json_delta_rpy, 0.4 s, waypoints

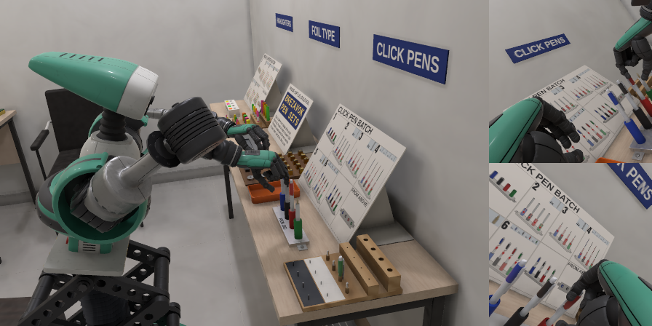R 507 -51 944, 41 -8 -91, 89 -16 42, 16, tips 15 25 124, 15 69 126, 7 43 74, -10 41 66, -21 39 60. L 502 195 939, 44 -52 -74, -56 48 -67, 8, tips 15 -35 125, 21 -58 125, 4 -59 126, -12 -59 122, -28 -61 110. Base. Camera 301 -1034 1446, 11 91 -40, 98 -16 -8

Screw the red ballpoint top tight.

{"right": {"position": {"x": 16.4, "y": -9.0, "z": -1.4}, "rotation": {"roll": 0.0, "pitch": 0.0, "yaw": 0.5}, "thumb": {"thumb_x": 0.1, "thumb_y": -0.6, "thumb_z": 0.0}, "index": {"index_x": 0.1, "index_y": -1.0, "index_z": -0.1}, "middle": {"middle_x": -0.1, "middle_y": 0.1, "middle_z": 0.2}, "ring": {"ring_x": 0.0, "ring_y": 0.1, "ring_z": -0.7}, "little": {"little_x": 0.2, "little_y": -0.1, "little_z": 0.1}}, "left": {"position": {"x": 0.1, "y": 0.0, "z": 0.2}, "thumb": {"thumb_x": -0.1, "thumb_y": 0.4, "thumb_z": 0.0}, "index": {"index_x": 0.0, "index_y": 0.5, "index_z": 0.6}, "middle": {"middle_x": 0.0, "middle_y": -0.3, "middle_z": 0.0}, "ring": {"ring_x": 0.0, "ring_y": 0.1, "ring_z": 0.0}, "little": {"little_x": 0.1, "little_y": 0.0, "little_z": 0.0}}}
